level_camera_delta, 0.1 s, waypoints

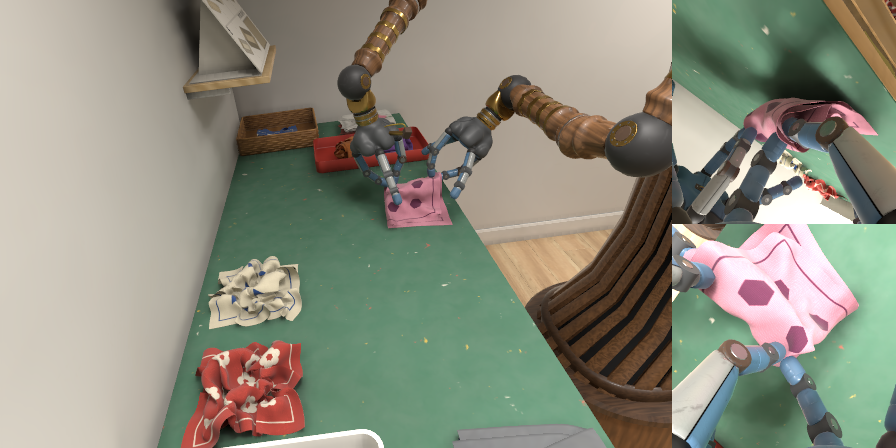R 88 555 1100, 26 97 1, -96 26 -8, 0, tips 0 -11 179, 141 0 161, -1 8 177, -138 0 162. L 214 553 1106, -70 71 -6, 70 71 6, 0, tips 0 11 179, 140 0 161, 0 -8 176, -140 0 160. Base. Camera 644, -5 52 85, 99 10 0

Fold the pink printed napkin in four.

R501515519500500500500t500506497i500500500m500492495r498500498 L501516520501501501500t500494497i500500500m500511493r500500500 B501500500
